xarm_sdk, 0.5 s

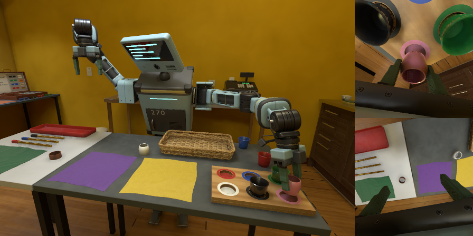R 374 -339 406, 0 0 -100, 0 100 0, 110. L 689 531 74, 24 16 -96, -55 83 0, 53. Base. Camera 1232 221 435, -95 -12 -27, -13 99 1
right.set_servo_cartesian([374.4, -339.0, 406.3, -180.0, 0.1, -180.0])
right.set_gripper_position(850)
left.set_servo_cartesian([688.8, 531.2, 73.9, 180.0, 17.0, -146.5])
left.set_gripper_position(409)
base.move(0.0, 0.0, 0.0)

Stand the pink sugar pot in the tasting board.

right.set_servo_cartesian([374.3, -339.2, 406.2, -180.0, 0.1, -180.0])
left.set_servo_cartesian([687.9, 530.6, 63.1, 180.1, 17.0, -146.5])
left.set_gripper_position(348)
